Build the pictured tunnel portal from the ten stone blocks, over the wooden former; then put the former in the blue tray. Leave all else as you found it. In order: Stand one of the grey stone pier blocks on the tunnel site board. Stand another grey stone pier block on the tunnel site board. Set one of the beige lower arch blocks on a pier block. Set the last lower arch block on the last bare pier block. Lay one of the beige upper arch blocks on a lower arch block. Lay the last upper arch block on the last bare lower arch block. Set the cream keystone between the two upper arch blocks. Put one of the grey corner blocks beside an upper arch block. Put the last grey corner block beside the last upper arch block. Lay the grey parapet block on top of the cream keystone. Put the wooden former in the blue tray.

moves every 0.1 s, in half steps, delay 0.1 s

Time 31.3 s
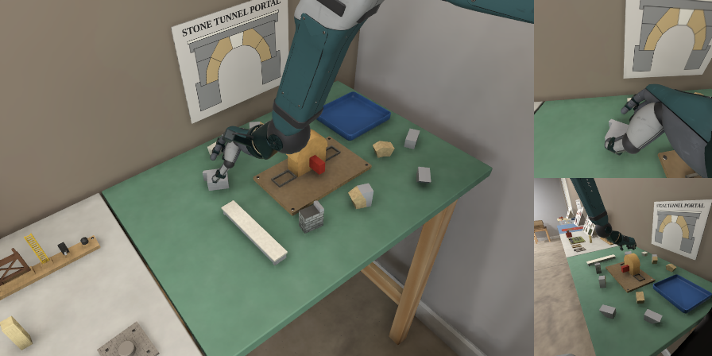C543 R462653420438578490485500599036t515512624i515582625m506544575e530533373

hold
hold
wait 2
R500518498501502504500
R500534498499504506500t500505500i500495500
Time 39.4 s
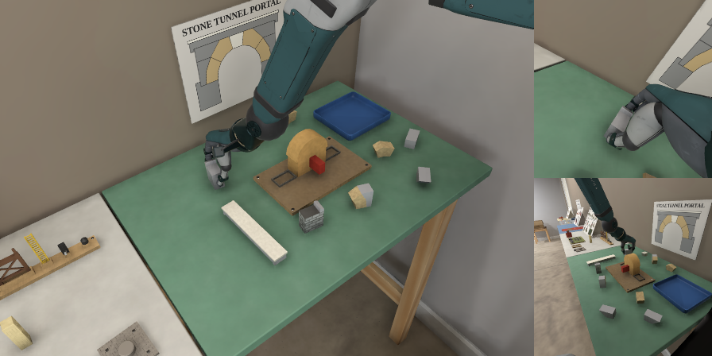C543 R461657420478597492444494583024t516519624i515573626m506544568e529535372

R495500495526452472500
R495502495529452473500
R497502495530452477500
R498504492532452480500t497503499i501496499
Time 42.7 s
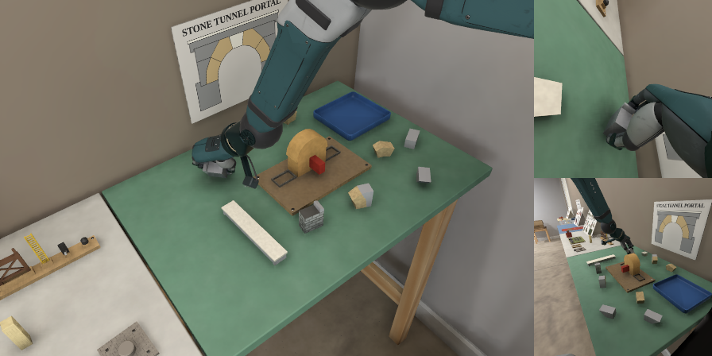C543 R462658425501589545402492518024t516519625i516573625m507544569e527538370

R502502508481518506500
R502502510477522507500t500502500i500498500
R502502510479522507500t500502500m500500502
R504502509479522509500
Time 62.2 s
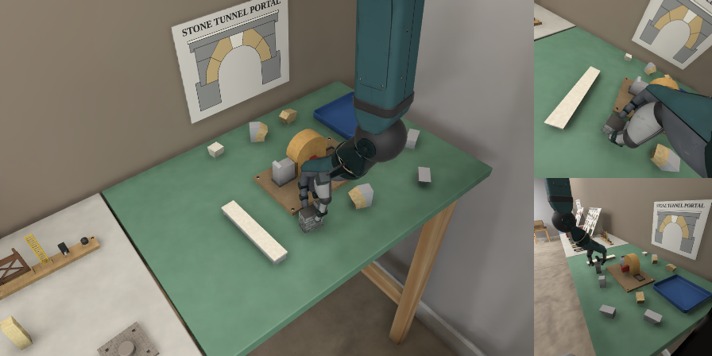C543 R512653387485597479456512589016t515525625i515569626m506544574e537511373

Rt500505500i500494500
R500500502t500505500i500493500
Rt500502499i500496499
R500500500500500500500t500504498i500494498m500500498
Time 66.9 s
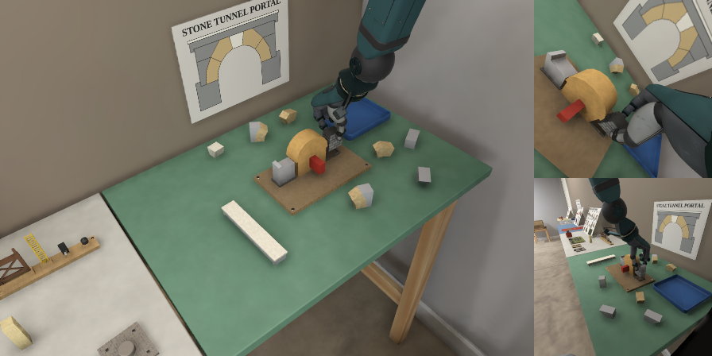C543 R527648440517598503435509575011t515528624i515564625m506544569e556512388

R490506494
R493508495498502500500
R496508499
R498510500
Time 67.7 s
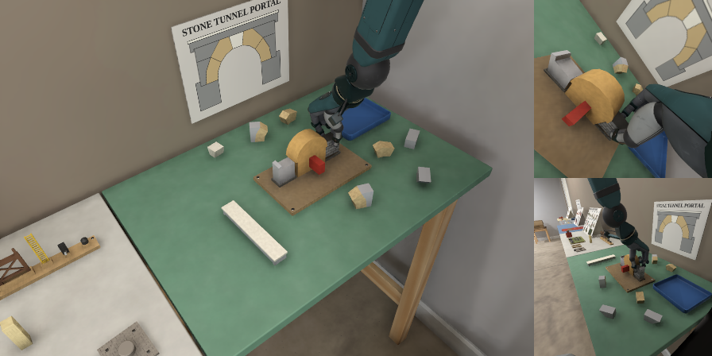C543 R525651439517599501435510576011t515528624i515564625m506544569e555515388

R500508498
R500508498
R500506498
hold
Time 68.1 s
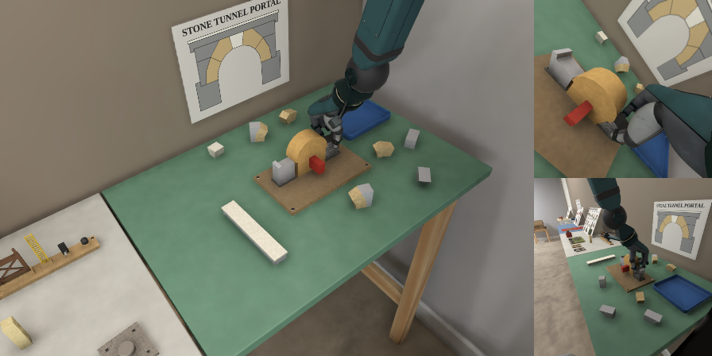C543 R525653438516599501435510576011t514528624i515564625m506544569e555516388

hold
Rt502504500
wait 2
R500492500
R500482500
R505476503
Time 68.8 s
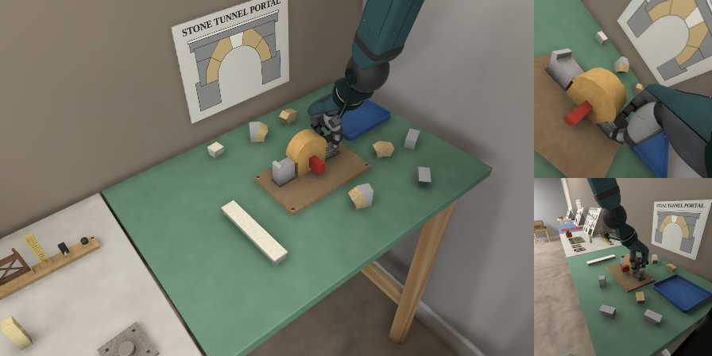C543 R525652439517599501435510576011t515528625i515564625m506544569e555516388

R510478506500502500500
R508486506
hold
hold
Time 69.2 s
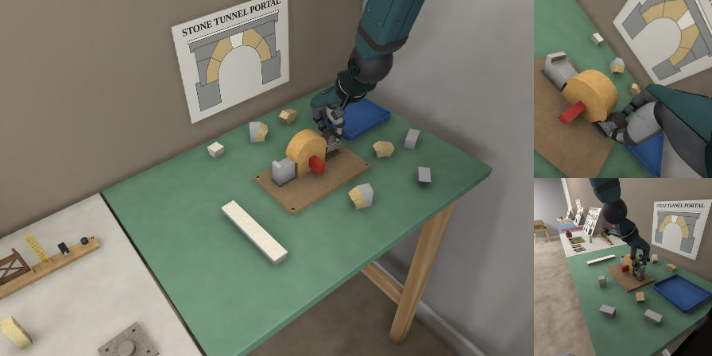C543 R526648439517599501436510576011t516528625i515564625m506544569e556512388

hold
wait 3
R500500502
hold
hold
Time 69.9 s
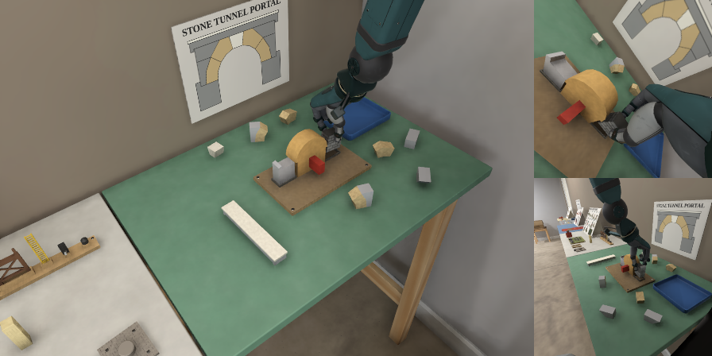C543 R526648440517599501436510576011t516528625i515564625m506544569e556513388

hold
R498498498500498500500
R498498498500498498500
R498502498500498498500
R498506498500498498500
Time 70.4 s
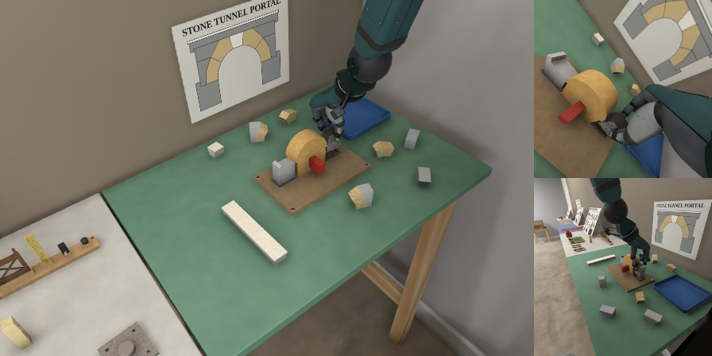C543 R526648440517598501435511575011t516528625i515564625m506544569e556512388

R498508498t500505499
R498510498
R500510498
R500508500
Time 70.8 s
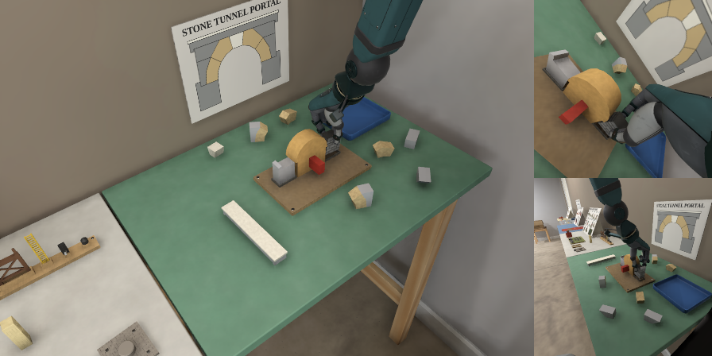C543 R526650439518598501435511575011t515528625i515564625m506544569e555514388

R500508500
R498508498
R497510497
R497510497500498500500
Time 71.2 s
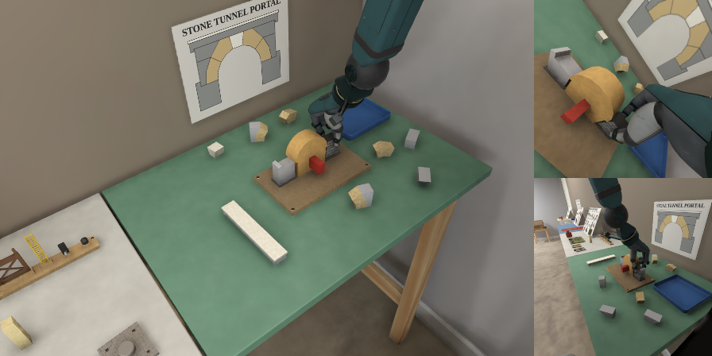C543 R526652439518598501435511575011t515528625i515564625m506544569e555516388

R498506498
hold
hold
hold
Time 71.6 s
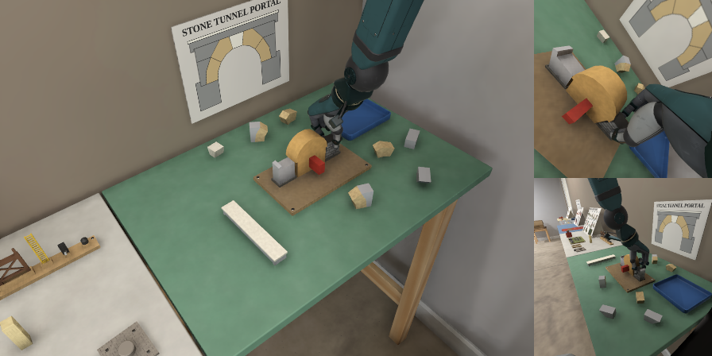C543 R525653439518598501434511574011t515528625i515564625m506544569e555517389

hold
R500492500
R500482500
R505476503500502500500
R510478506
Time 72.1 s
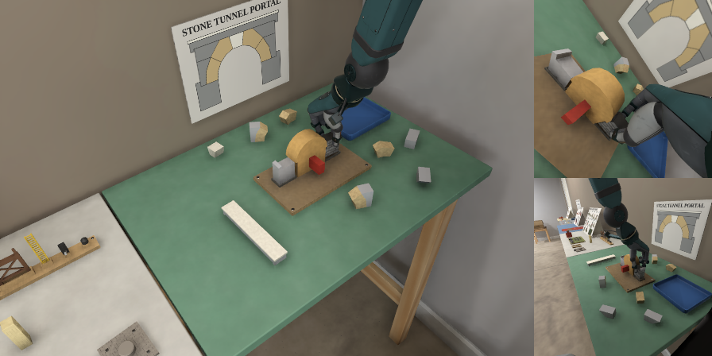C543 R525651439518598501434511574011t515528625i515564625m506544569e555515388

R508486506500502500500
hold
hold
hold
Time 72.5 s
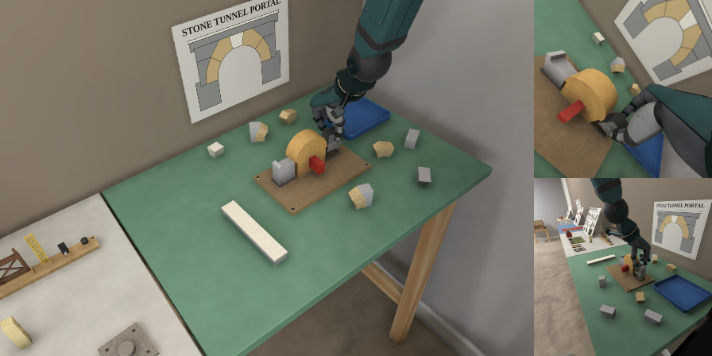C543 R526648440518598501435511575011t515528625i515564625m506544569e556513388

hold
R500500498
R497500497500502502500
R497502495
R497504497
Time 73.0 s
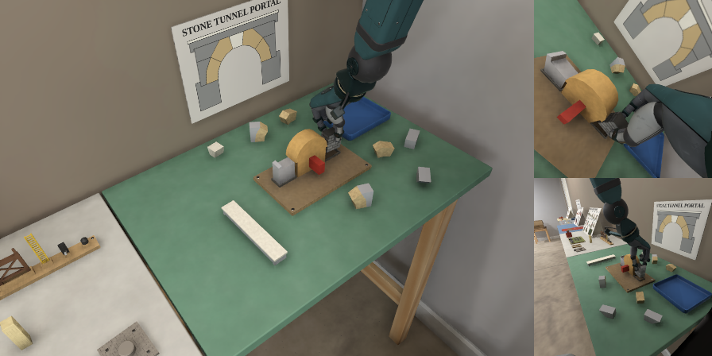C543 R526648439517599501436511576011t515528625i515564625m506544569e556513388

R498508498
R498510500
R500510500
R500508500
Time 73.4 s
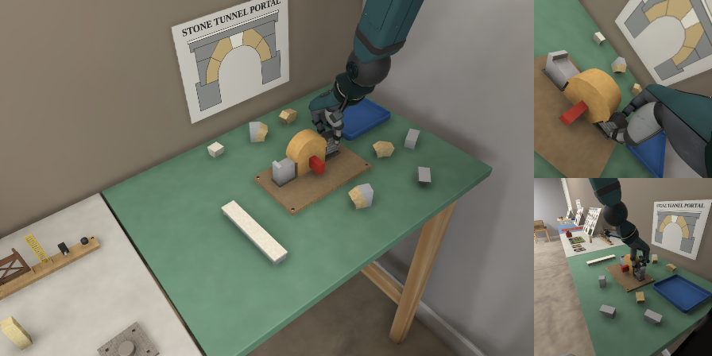C543 R526650439517599501436510576011t515528625i515564625m506544569e555514388

R500508498
R497508497
R497510497
R497510497500500500500
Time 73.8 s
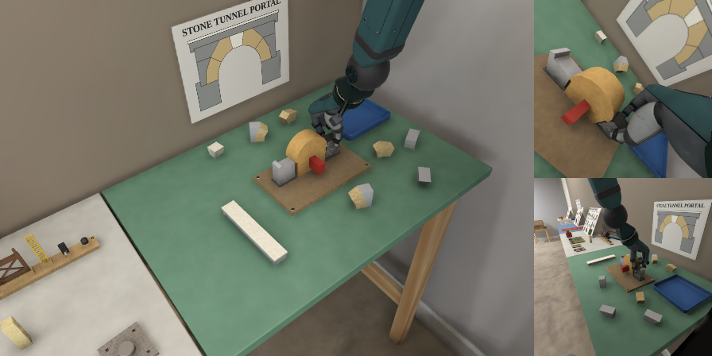C543 R525652439517599501435510576011t515528625i515564625m506544569e555516388

hold
R498504498
hold
hold
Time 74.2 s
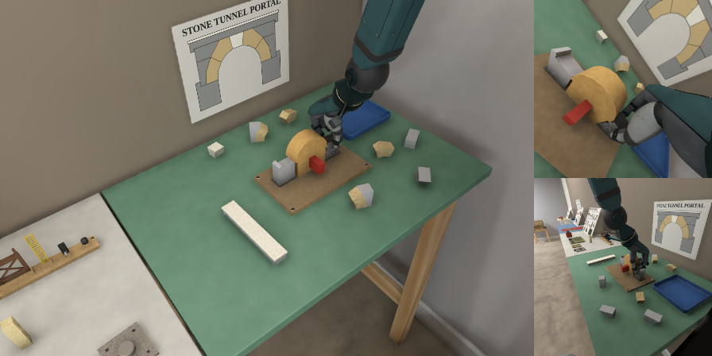C543 R525653439517599501435510576011t514528625i515564625m506544569e555517389

hold
R500500500
hold
R500500500
R502500502
hold
R500502500
hold
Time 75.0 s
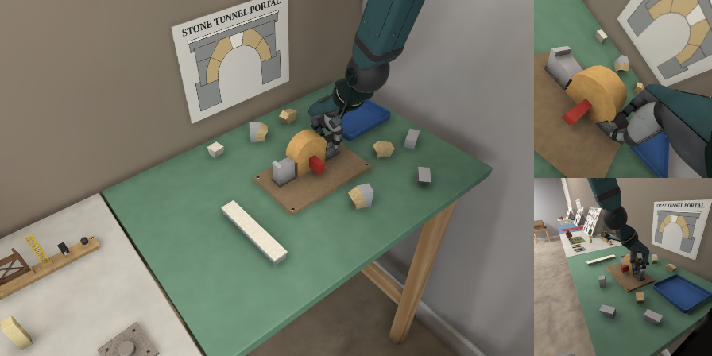C543 R526653439517599501435510576011t515528625i515564625m506544569e555517389

R500504500
hold
R500504500
R498504498
hold
R498504498
hold
R498502498498500498500
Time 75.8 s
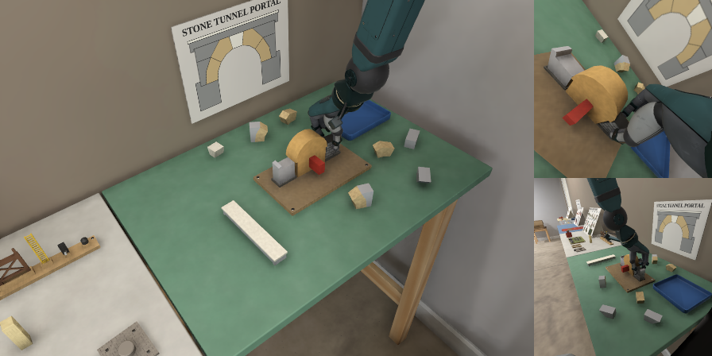C543 R525653439517599501435510576011t515528625i515564625m506544569e555517389

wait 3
R498502498
hold
hold
R500500500
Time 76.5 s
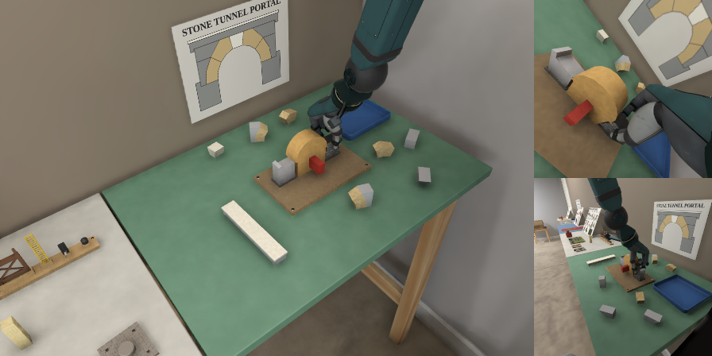C543 R525653439517599500435511576011t514528625i515564625m506544569e554517389

R500498500
hold
R500498500500498498500
hold
hold
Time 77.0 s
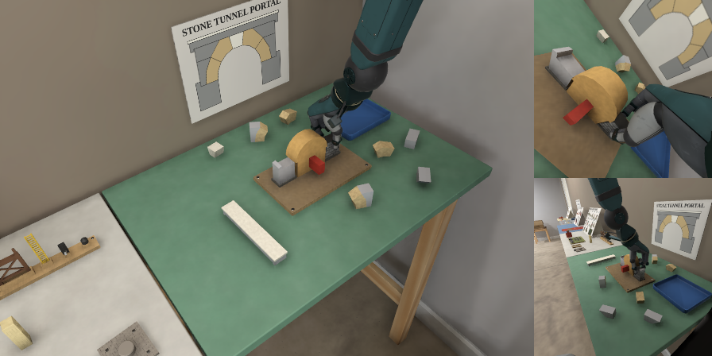C543 R525653439518598500435512575011t515528625i515564625m506544569e555517389

hold
R500500498
hold
hold
R500500500
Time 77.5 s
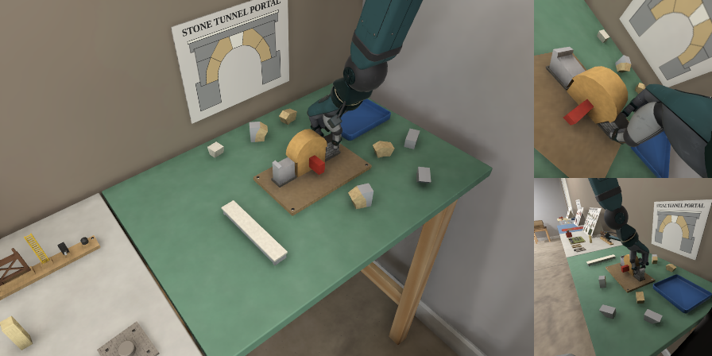C543 R525653439518598500435512575011t515528625i515564625m506544569e555517389

hold
hold
hold
R500498498498500498500
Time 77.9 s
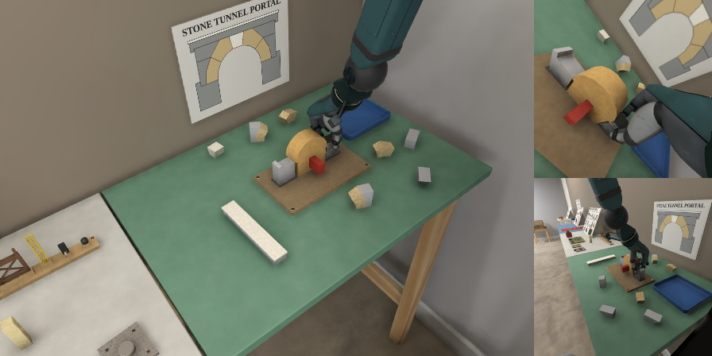C543 R525653439518598500435512575011t515528625i515564625m506544569e555517389

R502498498
hold
hold
R502502500
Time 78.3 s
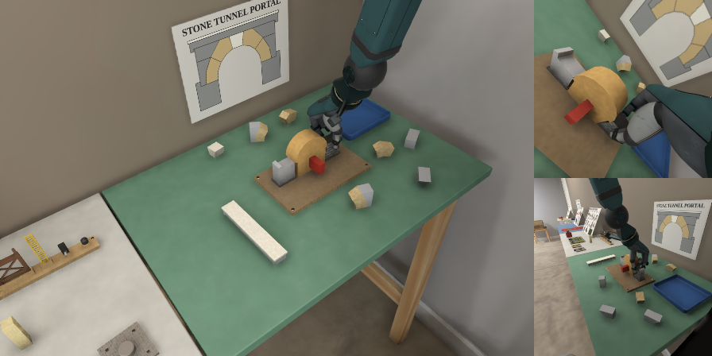C543 R525653438518598499435513575011t515528625i515564626m506544569e555516389

hold
R500502498
R500502498
R500504498
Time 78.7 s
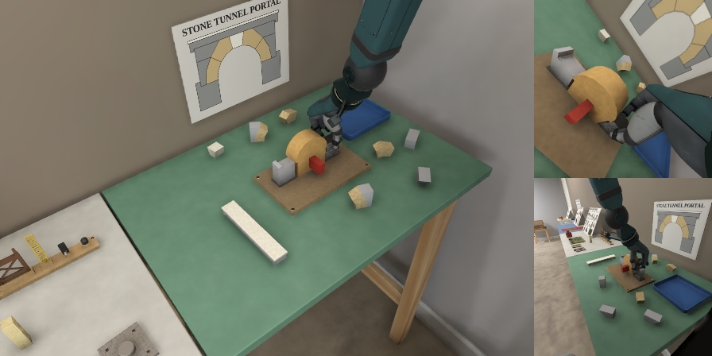C543 R525653438518598499435513575011t515529625i515564626m506544569e555517389

R498504498
R498504498500498500500
R498504498
hold
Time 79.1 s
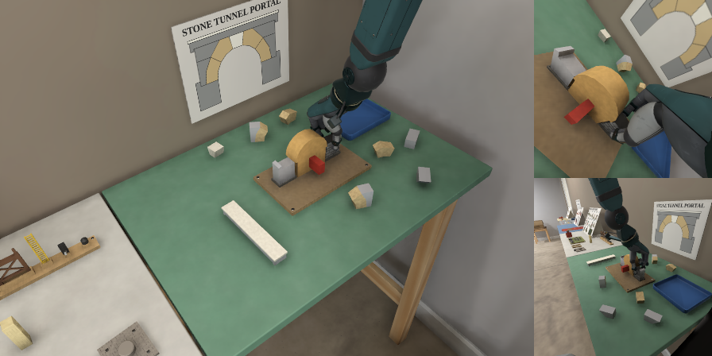C543 R525654438518598499434513574011t514528625i515564626m506544569e554517389

hold
R498502498
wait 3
Rt501502500i500498500
Rt500501500i500499500
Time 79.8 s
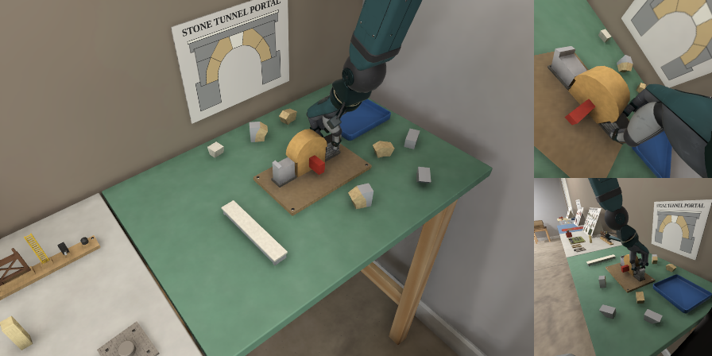C543 R525654438519598499434513574011t514528625i515564626m506544569e554517389

Rt500498500i500502500
Rt500496500i500504500
Rt500492500i500508500m500500501
Rt501494500m500500502
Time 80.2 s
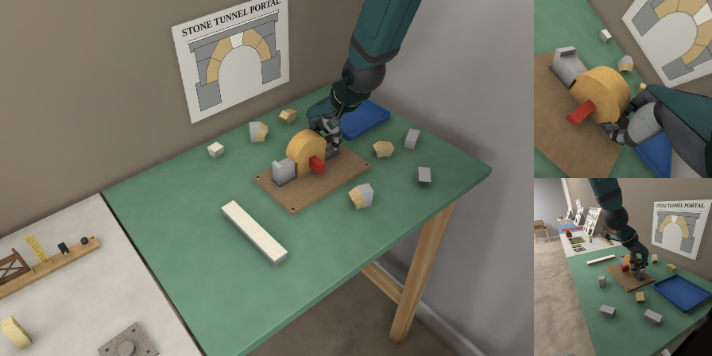C543 R525654438519598499434513574015t514525625i515567626m506544569e554517389

hold
Rt501500500m500500502
Rm500500502
Ri500499500m500500502
Rm500500502
Rm500500502
Rm500500502
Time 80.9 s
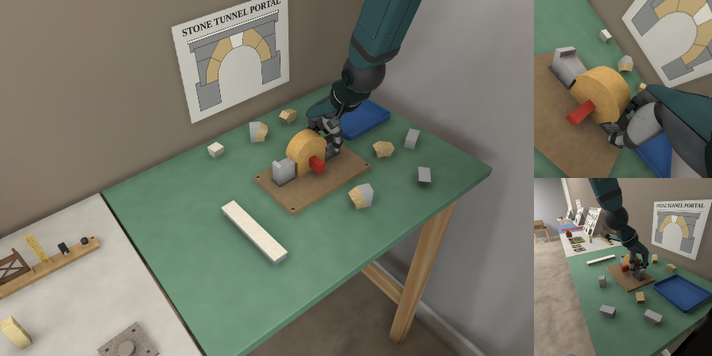C543 R525654438519598499434513574022t515521625i515572626m506544573e554517389

R502500500
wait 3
Rt500506500i500493500
hold
Rt500507499i500493499
Rt500506499i500493499
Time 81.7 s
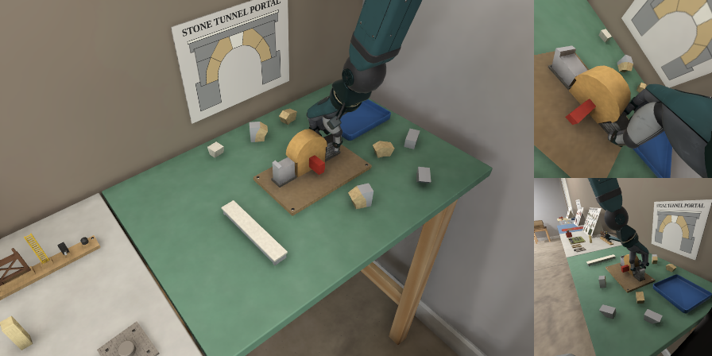C543 R525654438519598499434513574015t515525625i515568626m506544574e554517389

Rt500505500i501493500
Rt500501499i500497499
Rt500503499i501496498m500500498
Rm500500497
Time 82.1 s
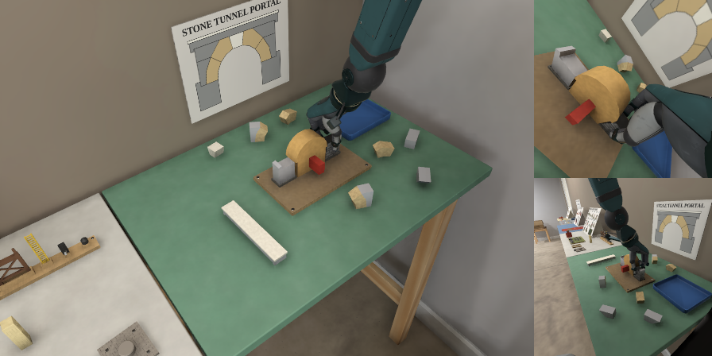C543 R525654438519598499434513574011t515528625i515564626m506544574e554517389

hold
Rm500500497
hold
Rm500500497
hold
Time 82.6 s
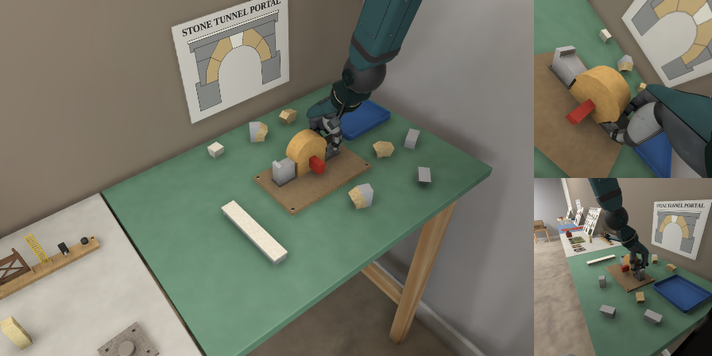C543 R525654438519598499434513574011t515528624i515564625m507544570e554517389

hold
R500498500
R500498502
R503500503500502500500
hold
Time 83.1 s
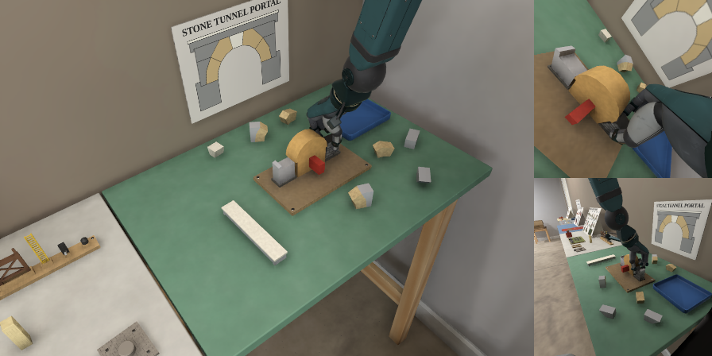C543 R525654438519598499434513574011t515528624i516564625m507544568e554517389

hold
hold
R500502500
hold
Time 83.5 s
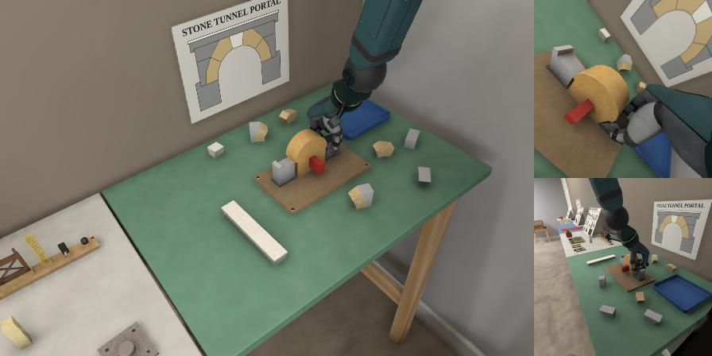C543 R525654439518598499435513575011t515528624i516564625m507544568e554517389

hold
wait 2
Rt500502500i500499500
Rt500499500i500499500
Rt500498500i500502500
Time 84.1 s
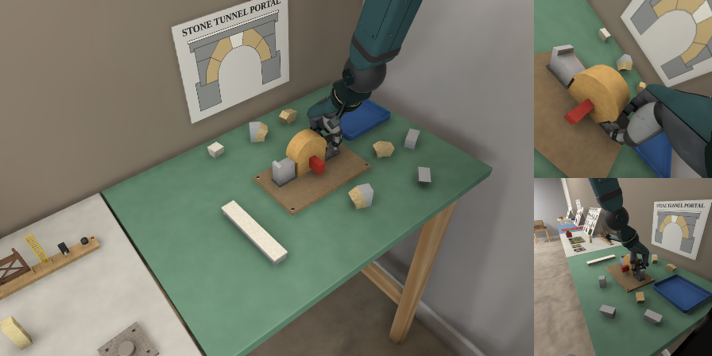C543 R525654439518598499435513575011t515528624i515565625m507544568e554518389

Rt500496500i500504500
Rt500494500i500507500m500500502
Rt500495500
Rt500497500m500500502
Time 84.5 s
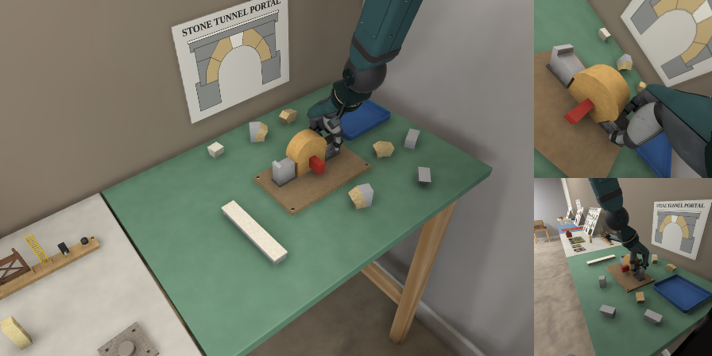C543 R525654439518598499435513575019t515523624i516570625m507544569e554518389

Rm500500504
hold
hold
hold
